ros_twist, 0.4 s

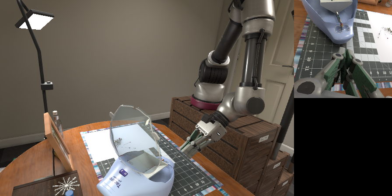R 627 180 70, 66 -16 -73, -23 -97 0, 3. Camera 1041 560 440, -48 -82 -32, -87 49 8

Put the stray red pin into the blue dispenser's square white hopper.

twist: {linear: {x: 0.080, y: 0.013, z: 0.076}, angular: {x: 0.10, y: 0.01, z: 0.18}}
gripper: {position: 0.000}
